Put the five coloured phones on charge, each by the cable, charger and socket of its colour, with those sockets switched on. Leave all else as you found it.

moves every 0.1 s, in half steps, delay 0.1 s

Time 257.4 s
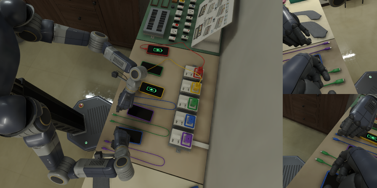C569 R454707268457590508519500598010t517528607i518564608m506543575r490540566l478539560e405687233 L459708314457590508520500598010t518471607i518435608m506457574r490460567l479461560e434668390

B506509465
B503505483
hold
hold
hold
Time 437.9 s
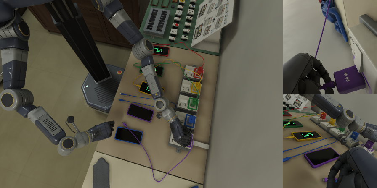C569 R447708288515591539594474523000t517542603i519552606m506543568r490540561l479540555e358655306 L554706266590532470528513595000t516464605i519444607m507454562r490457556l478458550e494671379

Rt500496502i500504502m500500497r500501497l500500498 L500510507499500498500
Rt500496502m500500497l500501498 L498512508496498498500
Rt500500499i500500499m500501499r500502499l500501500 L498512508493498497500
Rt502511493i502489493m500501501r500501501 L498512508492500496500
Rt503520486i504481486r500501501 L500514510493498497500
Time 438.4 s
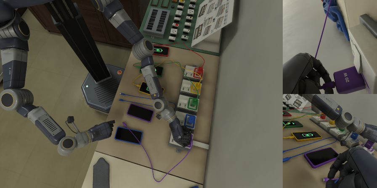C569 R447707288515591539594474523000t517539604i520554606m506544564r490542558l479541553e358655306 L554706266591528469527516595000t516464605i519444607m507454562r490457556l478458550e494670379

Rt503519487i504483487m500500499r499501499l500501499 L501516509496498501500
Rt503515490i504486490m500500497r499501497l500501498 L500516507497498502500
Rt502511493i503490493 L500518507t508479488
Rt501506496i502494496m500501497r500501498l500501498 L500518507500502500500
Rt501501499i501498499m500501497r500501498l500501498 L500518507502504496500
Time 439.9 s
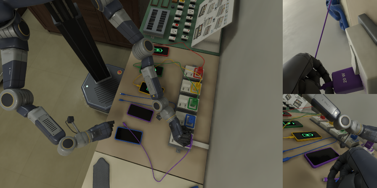C569 R447707288515591539594474523000t517542603i519551606m506545563r490543556l478542551e358655306 L554707267591526468528520594000t516464605i519444607m507454562r490457556l478458550e494670378

Rt501499500i501500500m500501497r500501498 L499516506502498496500
Rt500496502i500504502 L499518506502496496500
Rm500499502r500500501l501499501 L500520507501496497500
Ri499502501m500499505r500499503l501498503 L500520507
Rt501507496i501493496m500499506r500498505l501498504 L500522507502500499500
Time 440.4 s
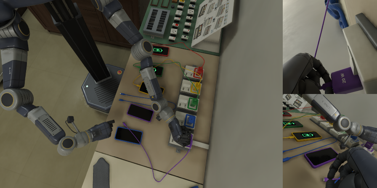C569 R447707288515591539594474523000t517538605i520555607m506545561r490543555l478542550e358655306 L554707267592523469527520594000t516464605i519444607m507454562r490457556l478458550e493669376

Rt503517489i503484489r500499503 L500522507502500496500
Rt504522485i504480485m500500501r499500500l500500501 L500522507501502494500
Rt503516490i503486490m500500497r500501497l500501498
Rt503511493i503490493 L500520507501500502500t505479487
Rt502507495i502493495l500501498 L500518507502498503500
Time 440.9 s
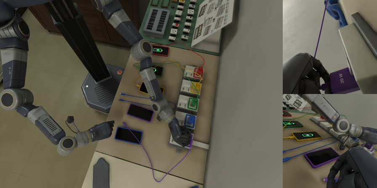C569 R447707288515591539594474523000t517542604i519551606m506544564r490542557l478541552e358655306 L554707267593520468528519594000t516464604i519444607m507454562r490457556l478458550e493669375

Rt501502498i501498498m500501497r500501498l500501498 L500518507502498503500
Rt501497501i501502501r499501498
Rt500496501i500504501m500501499r499501499
Ri500503501m500499503r500499502l501499502
Rt500502499i500498499m500499505r500498504l501498504
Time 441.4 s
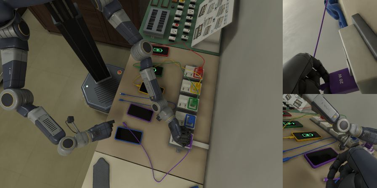C569 R447707288515591539594474523000t517539604i520554607m506545561r490543555l478542550e358655306 L554708267593521469527520594000t514463604i519444607m507454562r490457556l478458550e493669375

Rt502512493i502488493m500499505
Rt504521487i504481486m500500502r500500502 L500514507
Rm500501498r500501498l500501499 L500510507
Rt503514491i504487491m500500497l500501498 L498506508t505488494i503513493
Rt502509494i503491494m500500497 L497500507t500499499i500502499
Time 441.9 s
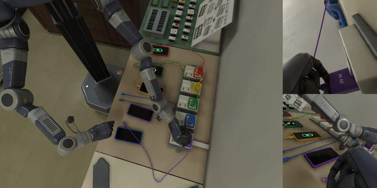C569 R447708288515591539594474523000t517542603i519552606m506545564r490542557l478541552e358655306 L554708267593521469527519594000t514463604i519444607m507454562r490457556l478458550e493670377

Rt502504497i502495497m500501497r500501498l500501498 L497496507t500501500i500499500
Rt501500500i501500500m500501497r500501498l500501498 Lt500502499i500498499
Rt500496501i500503501r500501498 L499494506t500504501i500498499
Rm500499502r500500501l501500501 Lt500507500i499493499m500501502r500501502l500501501
Ri499502501m500499504r500499503l501499503 Lt501513501i498486499m500501506r500503503l500501503
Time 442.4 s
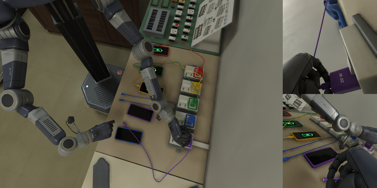C569 R448708287515591539594474523000t518539604i520553606m506545561r490543555l478542550e357655306 L554708267593522469527519594005t513467605i518440607m507454562r490457556l478458551e494671378

Rt501507496i501493496m500499506r500498504l501498504 Lt502510501i498486500m500500507r500502506l501502506
Rt502517490i503485490 Lt503506501i499493500m500500506r500500505l501501504
Rt504522486i504481485m500500501r499500500l501500500 L497498502t502502501i500499501m500500505r500500503
Rt503516490i503485490m500500497r500501497l500501498 Lm500501504r500500502l501502503
Rt503512493i503489493 Lm500501504r500500502
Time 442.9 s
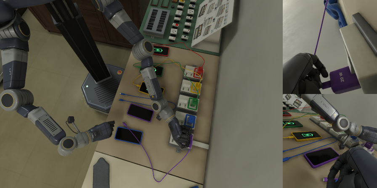C569 R448708288515591539594474523000t517542603i519552606m506544566r490542558l479541553e357655306 L554708267593522469527519594022t516478606i517427607m507455571r490459562l478460556e494671378

Rt502507496i502493496m500500497l500501498 Lr500500502
Rt501502498i501497498m500501497r500501498l500501498 Lr500500502l500500501
Rt501497501i501502501r500501498 Lr500500502l500499501
R493498500t500496501i500504501m500500499 L493496505
R485498496498500501500t500492502i499508502m500499504r500499502l501498502 L487496506r500500501
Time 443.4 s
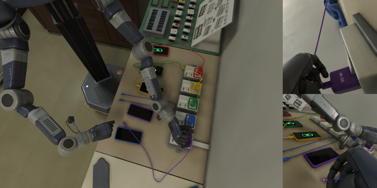C569 R447708288515591539594474523000t517540604i520552606m507545561r490543555l478542550e357655306 L554707267593521469527519594021t516478606i517428608m507456574r490459565l479461559e494671378

R470498489498502504500t500489502i498512502m500497508r500498506l501497507 L477494509t501495500i500505500
R449498479497502507500t500489503i498512501m500500509r500497510l501498506 L463492513501500502500
R431498470497502509500t500493501m500500506l500499504 L450488515503500508500i501505500
R424498468495502511500t500498500i499503499m500501506l500500502e465482495 L437488514506500515500i500504500
R422500469495502511500r500500502l500500502e465480495 L430488512509500520500t500499500i500503500
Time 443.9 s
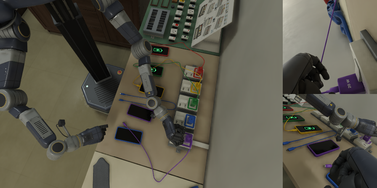C569 R435707281510592537595480522013t517527607i518567608m507544571r490540564l478539556e351654305 L544706270591527469526519595014t517474606i517433608m507456574r490459566l479461559e492677385

R428498470495502511500i500499500r500500502 L431490509512500524500t500499500e471524508
R437498473497502509500l500500502 L431494506515500529500i501503499e473516499
R440500473497502509500 L430498505517502532500t500499500i500500499e483506493
R430500469495504511500t500501500i500499500 L417496504519502538500t500499500i500499500
R417498465495504511500l501500501 L400496503522502546500
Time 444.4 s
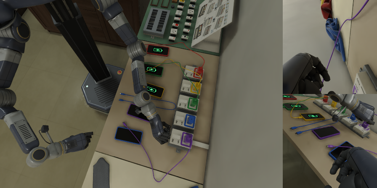C569 R415708273503594533597490521012t517528606i518566608m507544574r490540566l478539559e342649305 L524705271580554474522513597011t517472606i518436607m507456574r490459566l479461559e485684388

R418498467495502511500 L394496505523502550500i500500501
R431496470495502511500 L394496505523502550500
R452498480498502508500e498484497 L396498504523502550500
R473498489499500506500 L399498502523502550500
R488498496 L400498503525502551500
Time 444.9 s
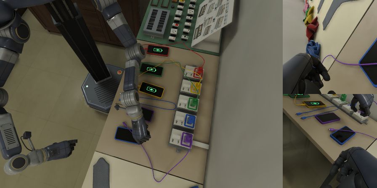C569 R397708264495595530598499518011t517528606i517565608m507544574r490540566l479539560e336646305 L494706273546588488521502598011t517471606i518435608m507456574r490459566l479461559e483680380

L399500505525502551500
L399500505523500550500
L400500503523500550500
L400500503524502549500
L400502503523502547500
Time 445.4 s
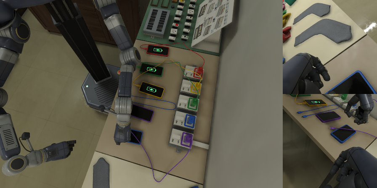C569 R396708264494595530598500519011t517528606i517565608m507544574r490540566l479539560e336645305 L464707274500599510525490596011t517471606i518435608m507456574r490459566l479461559e477674369

L407504503521500544500
L420504504518500541500
L445502504513502530500
L468500503507500517500
L485500503503500508500
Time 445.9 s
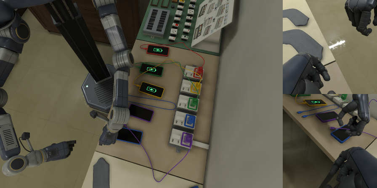C569 R396708264494595530598500519011t517528606i517565608m507544574r490540566l479539560e336645305 L440707275466590528531483593011t517471606i518435608m507456574r490459566l479461559e469669361

hold
L502498503
hold
hold
hold
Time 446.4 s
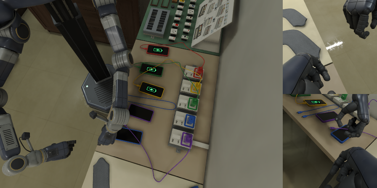C569 R396708264494595530598500519011t517528606i517565608m507544574r490540566l479539560e336645305 L440708275465589528531483593011t517471606i518435608m507456574r490459566l479461559e469669361

R502498503 L502500503
L505502504
R502498503
hold
hold
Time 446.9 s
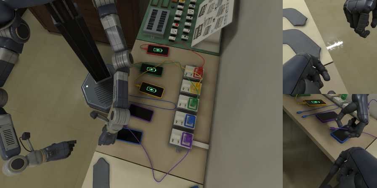C569 R396708264494595530598500519011t517528606i517565608m507544574r490540566l479539560e336645305 L440708275465589528531483593011t517471606i518435608m507456574r490459566l479461559e469669361

hold
B500499507
B501499520
B501498535
B501497547
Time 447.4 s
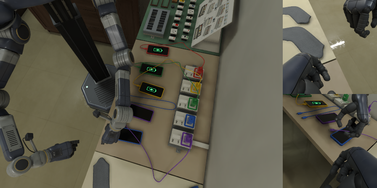C569 R402708263493595530597500523011t517528606i517565608m507544574r490540566l479539560e339645303 L445708277464589527527483595011t517471606i518435608m507456574r490459566l479461559e470669363

L502498503 B502495558
B502495565
B502495569
B502495570
B502495567
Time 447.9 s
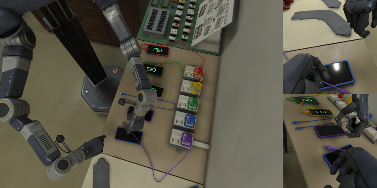C569 R440708269485595527588500548011t517528606i517565608m507544574r490540566l479539560e370645290 L479708293458589516501483598011t517471606i518435608m507456574r490459566l479461559e480669384

B502496561
B502496552
B501497541
B501498527
B500499512
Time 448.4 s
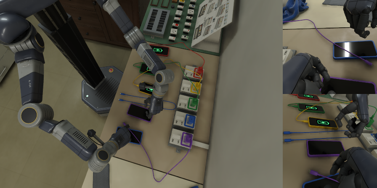C569 R464708277481595524578500562011t517529606i517565608m507544574r490540566l479539560e390645286 L498708308456589509484483597011t517471606i518435608m507456574r490459566l479461559e482669397

hold
hold
hold
hold
R503510508 L497508499
